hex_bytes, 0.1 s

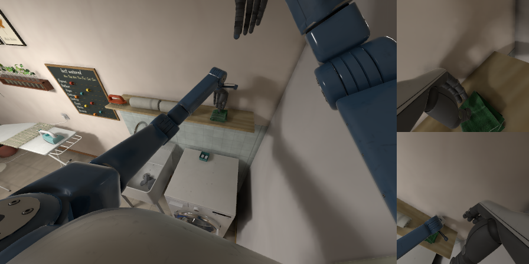R 166 53 667, 0 100 0, 34 0 94, 136, tips 21 -16 175, 30 148 177, 6 149 178, -18 150 173, -40 147 146. L 166 523 849, -6 99 -10, -42 -12 -90, 25, tips 21 -43 176, 30 -89 178, 6 -90 178, -18 -91 173, -39 -93 155. Camera 1149, 0 67 75, 100 0 0

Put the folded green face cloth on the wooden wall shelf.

7F980380180080080000080080080080080080080080080080080080080080080083E82B7B58067F38ACCAF800800800800800800800800800800800800800800800
